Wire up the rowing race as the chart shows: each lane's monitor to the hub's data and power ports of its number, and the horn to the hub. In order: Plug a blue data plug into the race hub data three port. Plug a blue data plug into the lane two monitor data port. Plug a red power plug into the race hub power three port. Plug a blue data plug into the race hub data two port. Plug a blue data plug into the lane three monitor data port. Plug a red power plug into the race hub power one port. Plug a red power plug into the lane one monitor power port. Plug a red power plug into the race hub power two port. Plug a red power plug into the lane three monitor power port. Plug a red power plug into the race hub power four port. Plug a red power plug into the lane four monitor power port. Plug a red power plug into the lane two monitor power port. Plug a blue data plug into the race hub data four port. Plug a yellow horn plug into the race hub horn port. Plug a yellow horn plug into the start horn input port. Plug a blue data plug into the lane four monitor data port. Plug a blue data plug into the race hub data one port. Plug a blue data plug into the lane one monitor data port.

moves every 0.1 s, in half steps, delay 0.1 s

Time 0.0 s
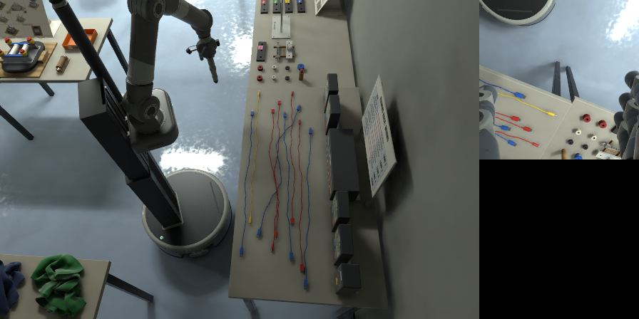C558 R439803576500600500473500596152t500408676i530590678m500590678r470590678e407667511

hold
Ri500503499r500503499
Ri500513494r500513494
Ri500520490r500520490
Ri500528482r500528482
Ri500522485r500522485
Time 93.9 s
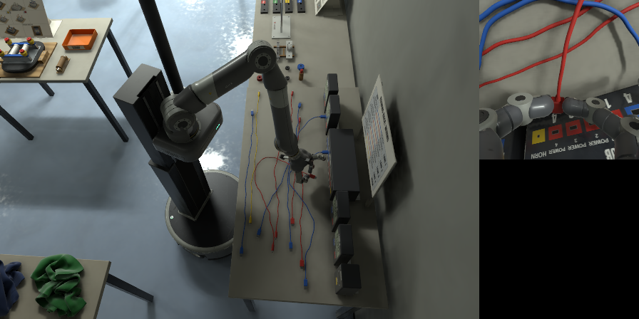C558 R555861442543589487551488585009t500482659i530603672m500514660r470603672e501711488

Rt500516490i500498501m500476485r500498501
hold
Ri500508496m500476484r500509494
Ri500516490r500516490
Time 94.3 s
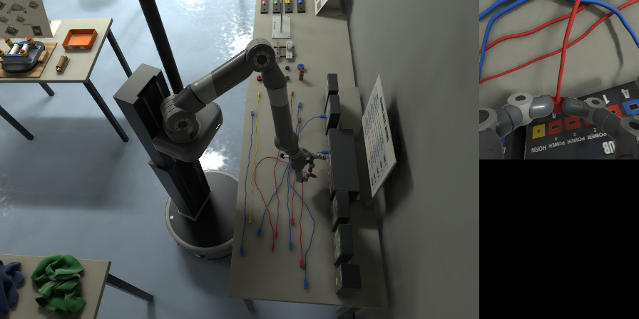C558 R555861442543589487551488585009t500481659i530601673m500514660r470601674e501711487

Ri500516489r500516489
Ri500514489r500515488
Ri500512490r500512490
Rr500508494
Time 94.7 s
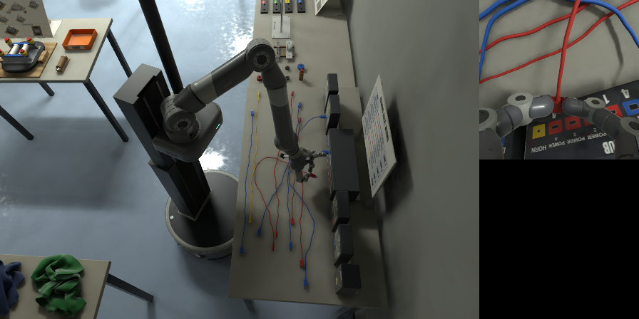C558 R555861442543589487551488585009t500481659i530619661m500514660r470619661e501711487

hold
Rr500501499
hold
hold
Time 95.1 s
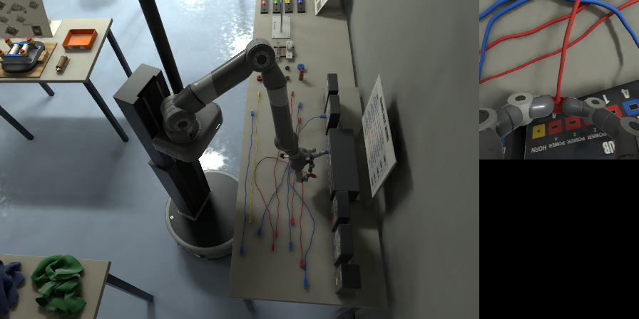C558 R555861442543589487551488585009t500481659i530626656m500514660r470626656e501711487

R496530502
R492558502
R494558501e517560521
R500538500
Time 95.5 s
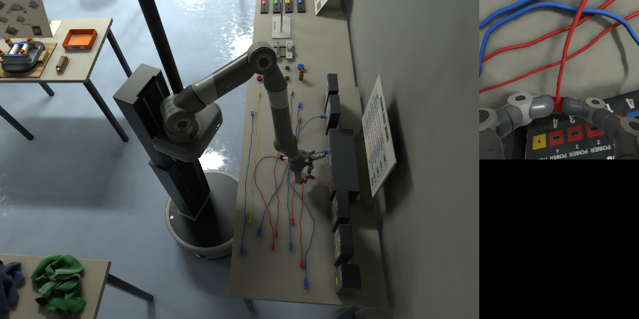C558 R554869443543589487551488585009t500481659i530626656m500514660r470622660e504720490

R498522501
R498514501
hold
hold
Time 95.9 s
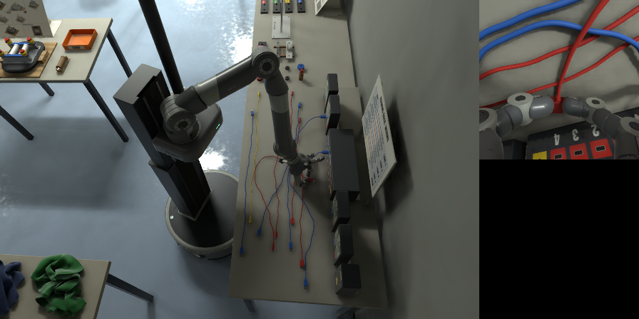C558 R554873443543589487551488585009t500482659i530626655m500514660r470622660e505723491

Rt500495500i500498502m500508500
Rt500494500m500509500
Rt500493500m500511500
Rt500495500i500498502m500506501
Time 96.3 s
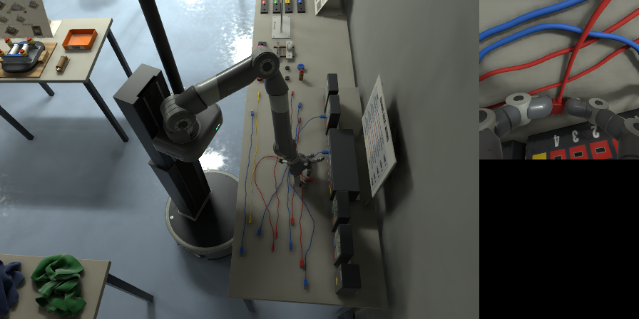C558 R554874443543589487551488585017t500479658i530625656m500519660r470622660e505724491

Rm500501500
Rm500498500
Rt500499500
hold
Ri500499500
Ri500500499
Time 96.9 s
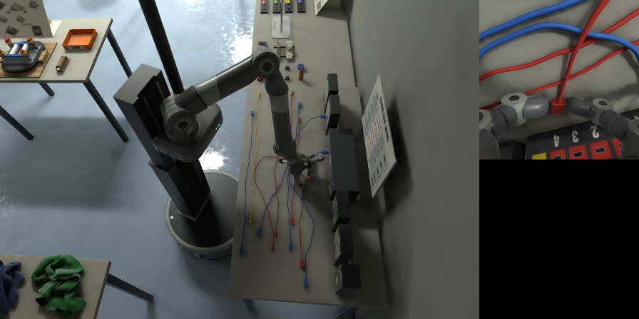C558 R554874443543589487551488585022t500476657i530624658m500521660r470622660e505724491

Rt500500501i500501499
hold
Rt500501500
R503500501500506500500t500501500
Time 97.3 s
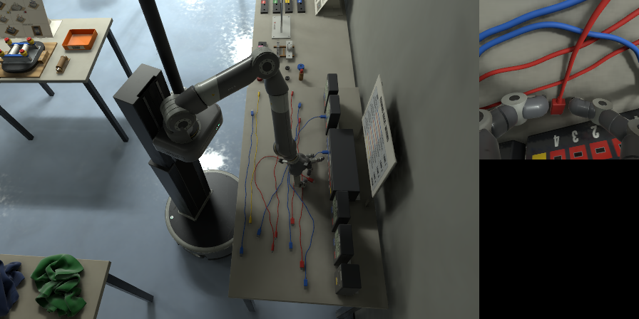C558 R554874443543589487551488585022t500476658i530625657m500521660r470622660e505724491

R506498504500512500500
R506500504500510500500
R503502501
R500504500
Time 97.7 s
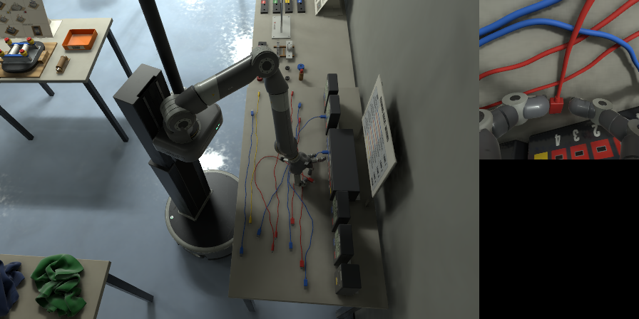C558 R555874443542589484556488582022t500476658i530625657m500521660r470622660e504723492

R500502500
hold
hold
Rt500505500m500495500r500503497
hold
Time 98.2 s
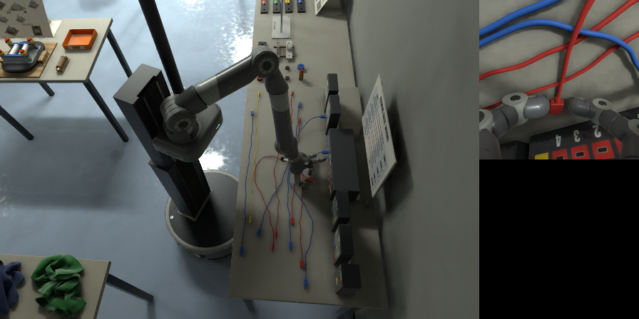C558 R555874443542589484556488582020t500477658i530625657m500521660r470621660e505724492

Rm500495500
Rt500504500m500495500
Rm500495500
Rt500503500m500495500
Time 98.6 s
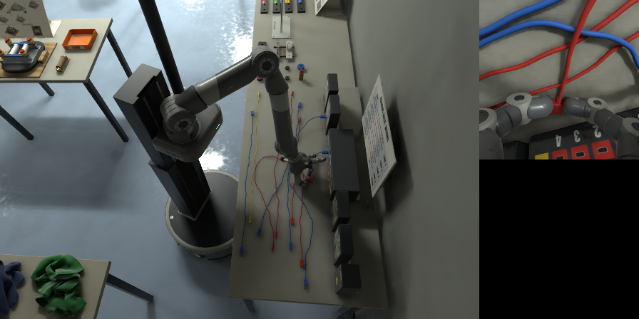C558 R555874443542589484556488582011t500481658i530625657m500515660r470621661e505724492

Rt500501499m500497499
Rt500509495i500496504m500486492r500501499
Rt500515491i500493506m500476484r500498502
Rt500518489i500493506m500472480r500494505
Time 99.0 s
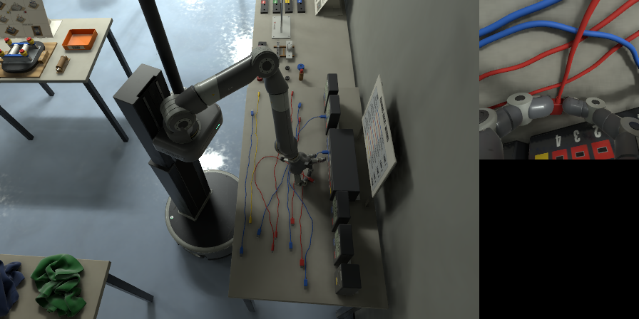C558 R555874443542589484556488582009t500481658i530622659m500514661r470619662e505724492

R500498500t500519489i500492506m500471480r500493505
R500492500t500519488i500492506r500492506
R500482500t500520487i500492506m500471480r500494504
R499466498t500518489i500492505m500474483r500493505
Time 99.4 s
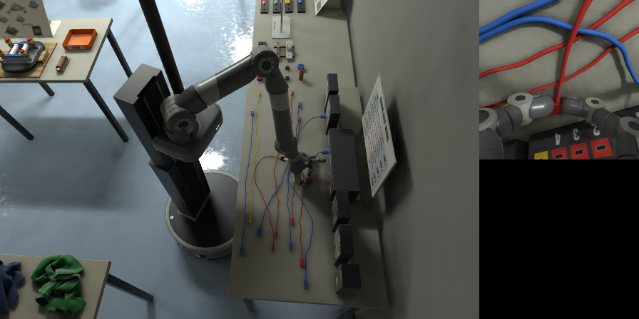C558 R555872443542589484556488582009t500481659i530614666m500513661r470611668e504722492

R501454497t500515491i500492505m500479487r500494504
R502450499i500492505m500478487
R500456500t500517489i500492505m500475484r500500499
R500476500t500519488i500492504m500473482r500501499
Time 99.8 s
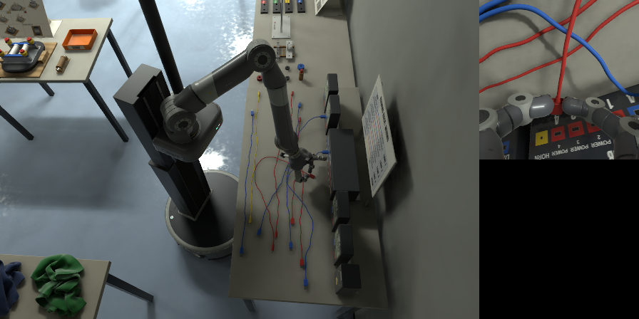C558 R555862443542589484556488582009t500481659i530603672m500513661r470605672e500711490

Rt500520487i500495502m500470479r500499500
Ri500497501r500495503
Ri500496502
Ri500503499r500500499
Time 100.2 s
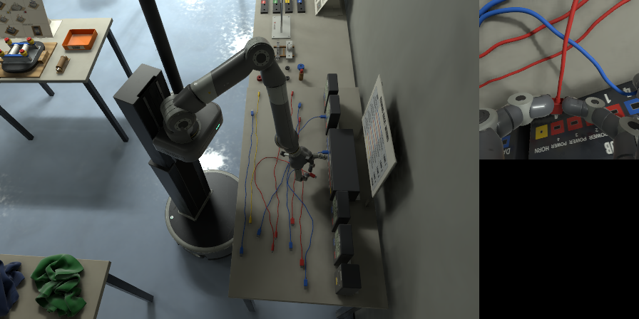C558 R555861443542589484556488582009t500482659i530598675m500513661r470602673e500711490

Ri500516490r500514491
Rr500516489
Ri500516490r500516489
Ri500515489r500512490
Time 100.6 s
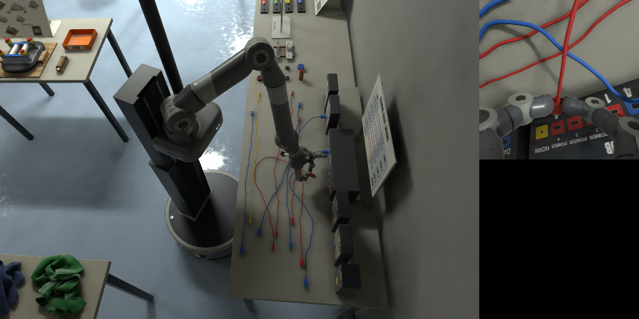C558 R555861443542589484556488582009t500482659i530611667m500513661r470617664e500711489

Ri500513490r500510492
Ri500511491
Rr500504496
Rr500502498
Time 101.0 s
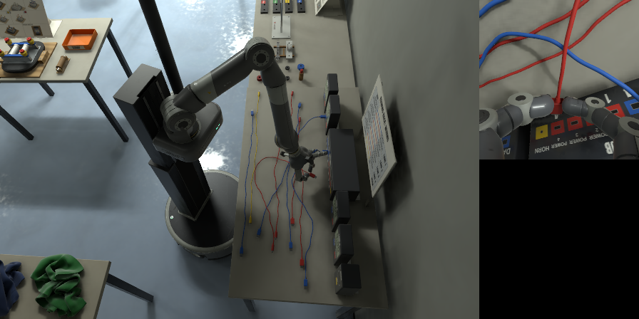C558 R555861443542589484556488582009t500482659i530624658m500513661r470626656e500711490

R500498500502500499500
hold
hold
R500500500500498500500
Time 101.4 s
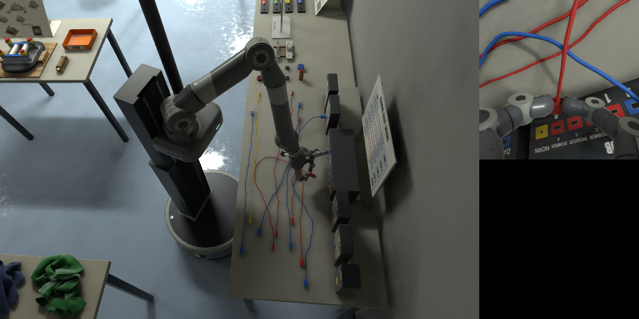C558 R555861443542589484556488582009t500482659i530624658m500513661r470627655e500711489

R505500497498484501500
R512502492496470502500
R515502489496466502500
R515502489496466502500e510508480
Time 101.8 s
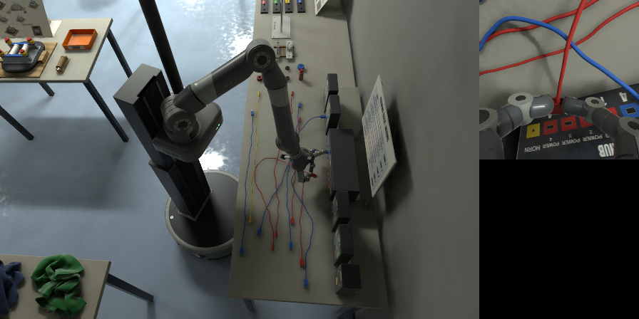C558 R557862442543589489540491591009t500482660i530625656m500513661r470627655e502711486

R515502491496466502500e510510484
R515504491496466502500e511508477
R517502490494466501500e510508475
R519502489494468501500e509508478
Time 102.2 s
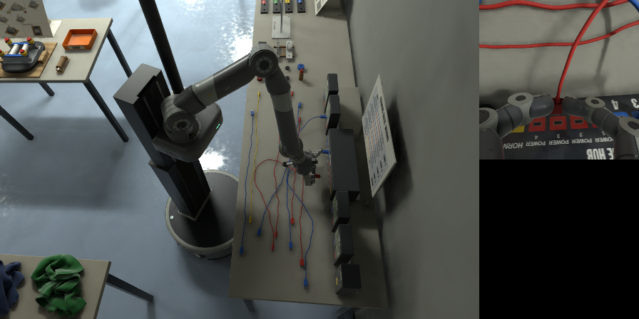C558 R561862440544590497514496599009t500482660i530626656m500513661r470627655e504714481

R526500494498480501500
R531500496
R529500495500500500500
R522500499
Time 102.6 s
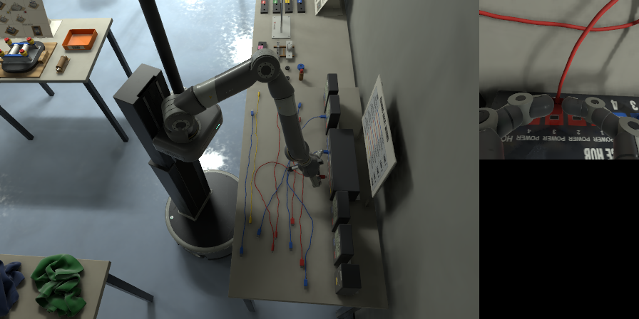C558 R566863439544590500505497600009t500482660i530626656m500513661r470627655e505715478

R515498499
R514498498
R513500499
R513500500
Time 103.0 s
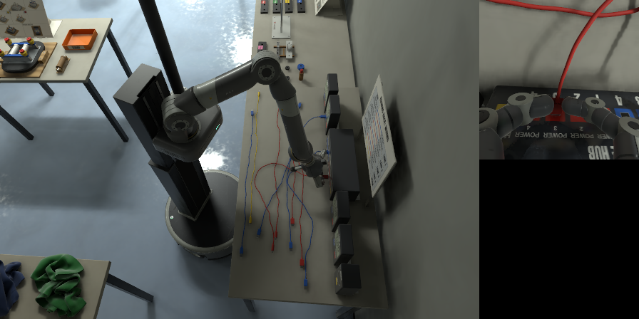C558 R569863438543590500505497600009t500482659i530626656m500513661r470627655e506715476

R513498500
hold
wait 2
R513500500
R518500500
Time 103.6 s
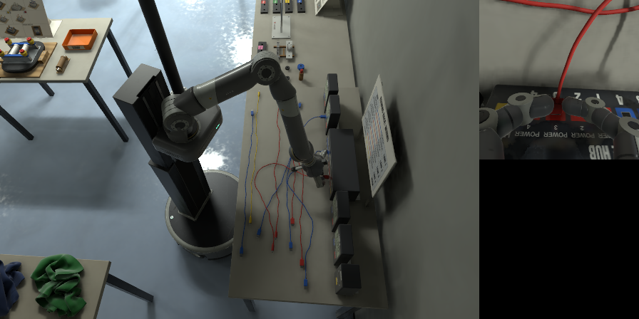C558 R570863438543590500505497600009t500482659i530626656m500513661r470627655e506715475

R522498501
R520498500
R520498500
R518500500
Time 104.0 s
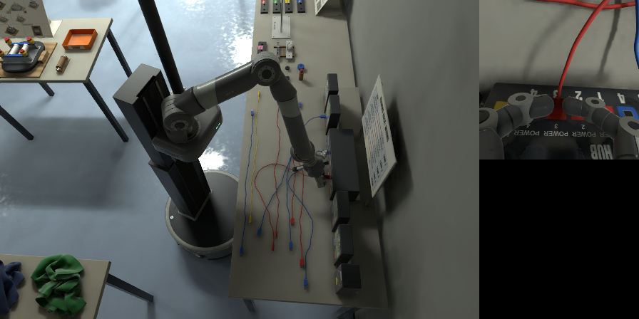C558 R571863438543590500505497600009t500482659i530626656m500514661r470627655e506716474

R512498501
R505498502
hold
hold
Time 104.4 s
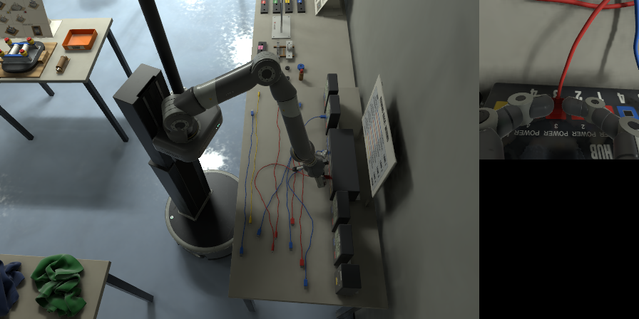C558 R571863438543590500505497600009t500482659i530626656m500513661r470627655e506715475

R503500501t500501498i500499501m500489493r500498502
R501500502t500494499m500509498
R496498502t500493499i500498501m500511498
R491492500t500494499m500513499
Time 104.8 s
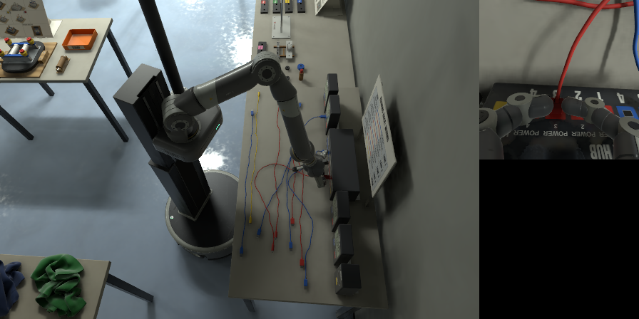C558 R571863438544590500505497600012t500479658i530625657m500515659r470625657e506715475

R480474500500502500500t500498499m500505501
R469458495500504500500t500501500i500501499m500499501
R456450481500514500500e473452508
R448454465500524500500e474454506
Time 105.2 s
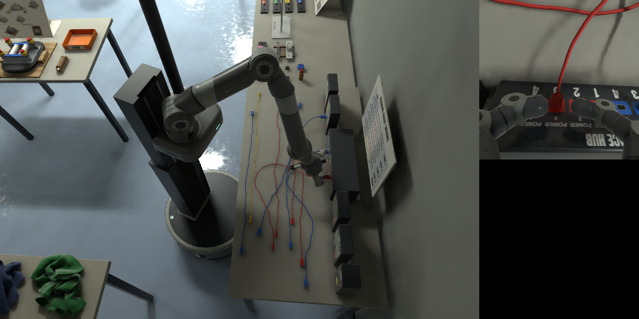C558 R566856437544590499508497600023t500476658i530624657m500523660r470625657e502707477

R455474455503530501500i500501500e484470494
R464494446503534501500
R469506444503536501500
R470504446502536499500
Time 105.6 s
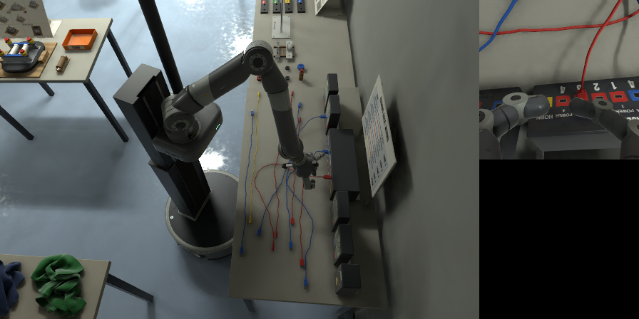C558 R557851428543590491529496596021t500477658i530625656m500521660r470625657e500703476

R470504446502534499500
R470504446502534499500
R470506446500536500500
R470504446500534500500
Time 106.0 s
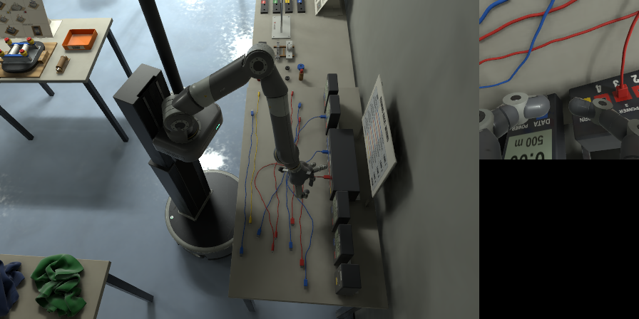C558 R549852414539590480556493582021t500477658i530625657m500521660r470625657e501704471

R472504445502534499500
R472504445501536497500
R472504445499534498500
R471504447502534499500
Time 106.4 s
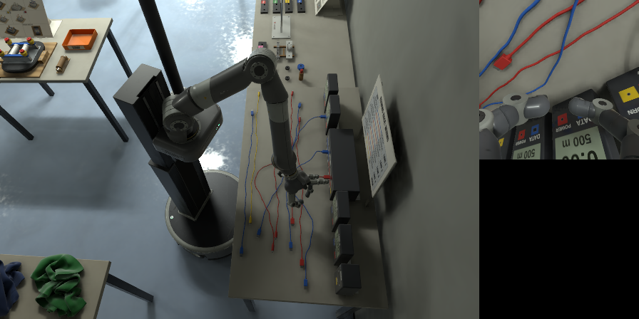C558 R542853402534590471576492564021t500477658i530625657m500521660r470625657e502705466

R472504445502534499500
R471504443499534498500
R471504447499536498500
R473504448501534497500
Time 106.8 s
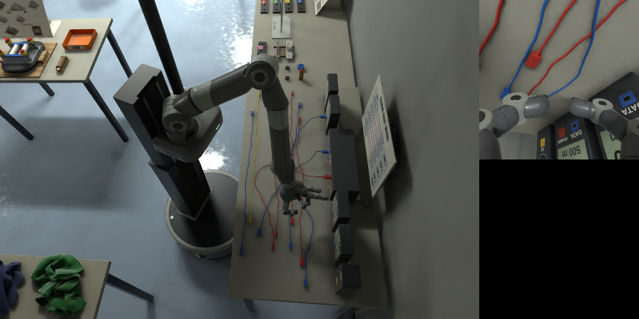C558 R536854389526589464591490541021t500477658i530625657m500521660r470625657e503706459

R472504445501534497500
R470508441499534498500
R474514444499532498500
R479520450499528498500
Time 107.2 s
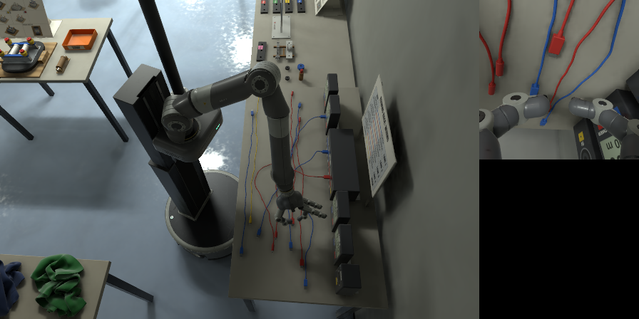C558 R529856377517589458598488516021t500477658i530625657m500521660r470625657e504708451

R482528458500520500500
R487530468500512500500
R497518484
R498506496500502500500
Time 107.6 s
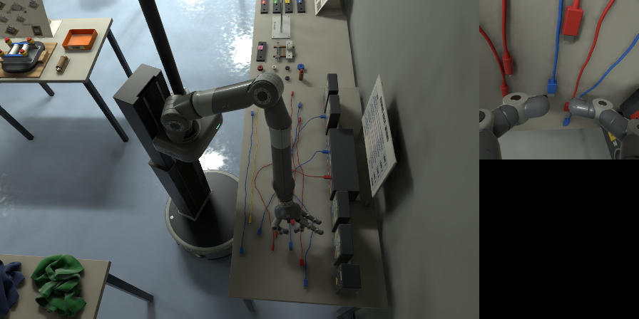C558 R525862368512589456599488502021t500477658i530625657m500521660r470625657e506714445

hold
hold
R501518488
R502538477500502500500
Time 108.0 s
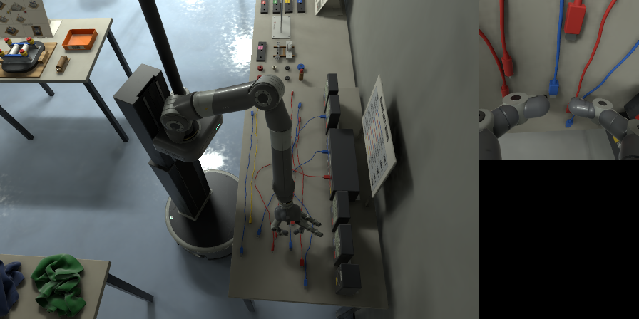C558 R526862368512589456599488501021t500477658i530625657m500521660r470625657e506715444

R500544476
R500536482500502500500
R500528491
R499522498
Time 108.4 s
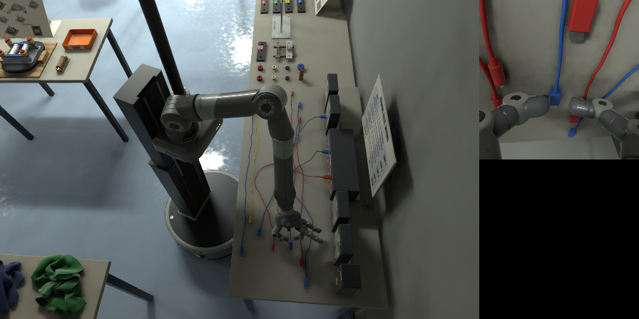C558 R526871363510589456599488499021t500477658i530625657m500521660r470625657e508724440

R500516500499500498500
R500508500
hold
hold
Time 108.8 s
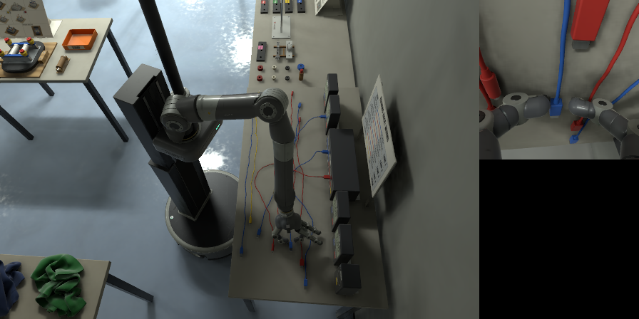C558 R526874363511589456599487500021t500477658i530625657m500521660r470625657e509726441

Rt500503500m500496500
Rt500504500m500495500
Rt500504500m500495500
Rt500504500m500495500
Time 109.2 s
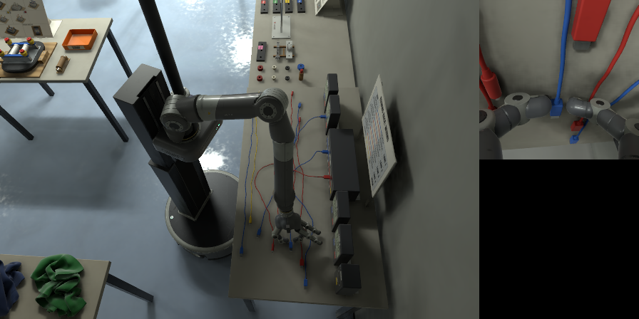C558 R526874363511589456599487500014t500480658i530625657m500517660r470625657e509726441

Rt500503500m500495500
Rt500503500m500495500
Rt500504500m500495500
Rt500502498i500499501m500495497
Rt500508494i500496503m500485490r500496503
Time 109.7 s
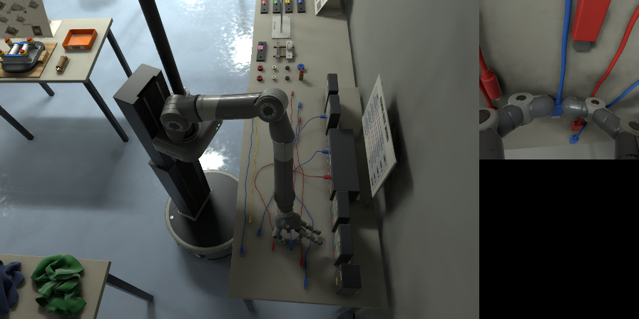C558 R526874363511589456599487500008t500483658i530625657m500514661r470625657e509726441

Rt500514490i500492507m500476483r500493506
Rt500511493m500481488r500493506
R500492500t500508495i500492506m500486492r500492506
R500484500t500507495i500492506m500487492r500492506
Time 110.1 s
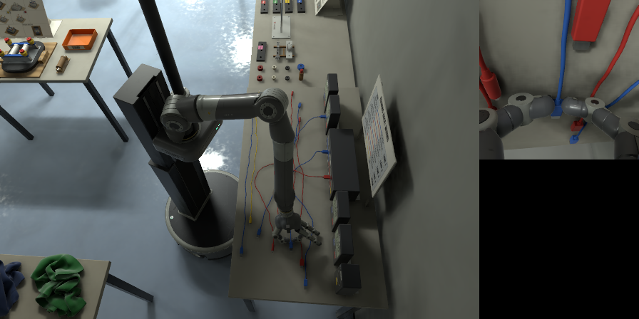C558 R526874363511589456599487500007t500482658i530618663m500513660r470618662e509725441

R499470498i500492506r500492506
R500458500i500492505r500492505
R500452500i500493505r500492505
R500452500i500496502r500493504
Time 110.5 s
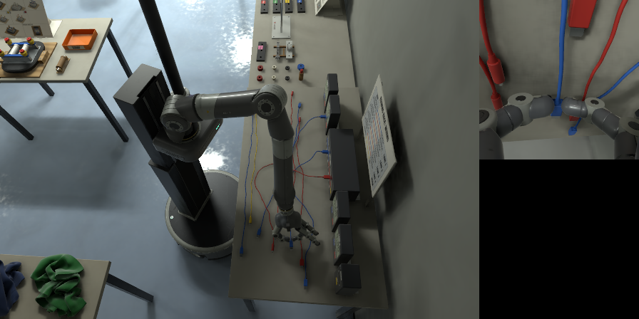C558 R526866363511589456599487500007t500482658i530608670m500513660r470608670e506717441

R501470497i500496502r500492504
R499490498i500500499
Rm500488493r500494503
R503500501r500494503
